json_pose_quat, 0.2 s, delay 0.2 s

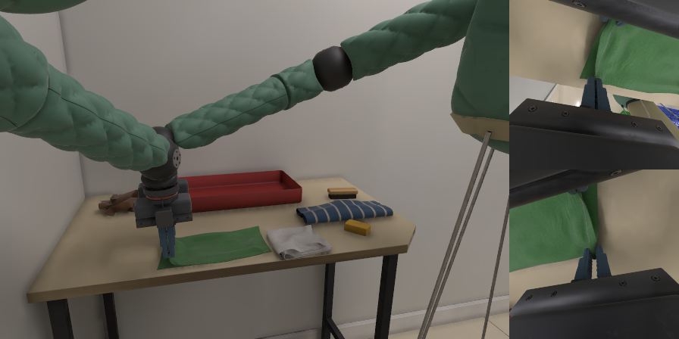R 676 350 38, -4 -2 -100, 44 90 -3, 10. L 587 394 37, 1 -4 -100, -44 -90 3, 2. Base. Camera -55 697 417, 73 -62 -28, -65 -76 0
{"right": {"position": [0.676, 0.350, 0.038], "rotation": [0.016, -0.226, -0.974, 0.013], "gripper": 0.010}, "left": {"position": [0.587, 0.394, 0.037], "rotation": [0.020, 0.974, -0.226, 0.008], "gripper": 0.002}, "base": [0.000, 0.000, 0.000]}

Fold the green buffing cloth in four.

{"right": {"position": [0.677, 0.351, 0.029], "gripper": 0.005}, "left": {"position": [0.587, 0.395, 0.030], "gripper": 0.000}}
